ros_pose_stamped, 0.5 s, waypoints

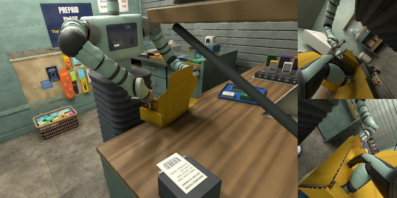R 396 -37 874, 25 5 -97, -10 99 3, 70, tips 9 -3 104, 15 80 105, 4 79 105. L 337 136 881, 15 -46 -87, -10 87 -48, 8, tips 13 -29 105, 17 -50 105, 4 -49 105. Base. Camera 955 -521 1311, -72 55 -43, 63 78 -6
right_pose: {position: {x: 0.3957, y: -0.0372, z: 0.8737}, orientation: {x: -0.046, y: 0.990, z: 0.019, w: 0.128}}
right_gripper: {position: 0.0705}
right_thumb: {thumb_x: 0.0093, thumb_y: -0.0033, thumb_z: 0.1040}
right_index: {index_x: 0.0154, index_y: 0.0804, index_z: 0.1051}
right_middle: {middle_x: 0.0035, middle_y: 0.0790, middle_z: 0.1051}
left_pose: {position: {x: 0.3370, y: 0.1365, z: 0.8809}, orientation: {x: -0.067, y: 0.966, z: -0.243, w: 0.061}}
left_gripper: {position: 0.0078}
left_thumb: {thumb_x: 0.0126, thumb_y: -0.0289, thumb_z: 0.1048}
left_index: {index_x: 0.0174, index_y: -0.0495, index_z: 0.1052}
left_middle: {middle_x: 0.0035, middle_y: -0.0491, middle_z: 0.1048}
base: {forward: 0.0000, left: 0.0000, turn_left: 0.000}

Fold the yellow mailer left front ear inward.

right_pose: {position: {x: 0.3969, y: -0.0385, z: 0.8649}, orientation: {x: -0.048, y: 0.991, z: 0.018, w: 0.126}}
right_gripper: {position: 0.0666}
right_thumb: {thumb_x: 0.0126, thumb_y: 0.0009, thumb_z: 0.1049}
right_index: {index_x: 0.0175, index_y: 0.0793, index_z: 0.1057}
right_middle: {middle_x: 0.0036, middle_y: 0.0789, middle_z: 0.1051}
left_pose: {position: {x: 0.3389, y: 0.0839, z: 0.8827}, orientation: {x: -0.079, y: 0.975, z: -0.209, w: 0.019}}
left_gripper: {position: 0.0086}
left_thumb: {thumb_x: 0.0125, thumb_y: -0.0286, thumb_z: 0.1049}
left_index: {index_x: 0.0173, index_y: -0.0495, index_z: 0.1052}
left_middle: {middle_x: 0.0038, middle_y: -0.0501, middle_z: 0.1050}
base: {forward: 0.0001, left: 0.0000, turn_left: 0.000}
